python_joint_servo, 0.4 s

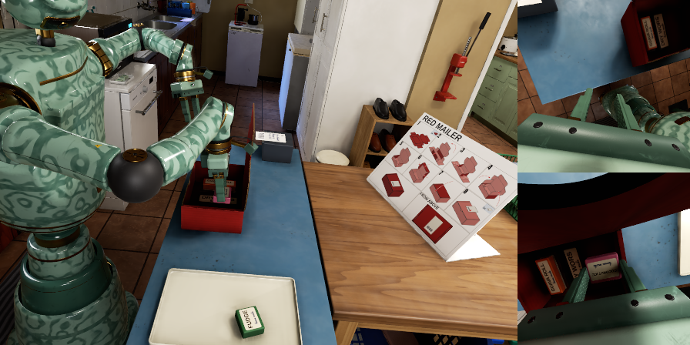R joints 92 25 -84 98 116 -114 109, 500 -84 105, 13 -2 -99, 0 -100 2, 54. L joints 131 80 -117 137 119 -83 50, 373 272 158, 24 -25 -94, -51 -85 10, 40. Torso joints 336. Base. Camera 522 -878 628, 8 86 -50, 99 -2 12
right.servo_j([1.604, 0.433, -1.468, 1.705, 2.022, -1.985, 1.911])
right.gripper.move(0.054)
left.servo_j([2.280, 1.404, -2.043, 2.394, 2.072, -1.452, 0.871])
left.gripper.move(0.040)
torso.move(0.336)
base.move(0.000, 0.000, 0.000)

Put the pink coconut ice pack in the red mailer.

right.servo_j([1.566, 0.386, -1.453, 1.659, 1.973, -1.976, 1.902])
right.gripper.move(0.044)
left.servo_j([2.281, 1.405, -2.042, 2.394, 2.075, -1.452, 0.870])
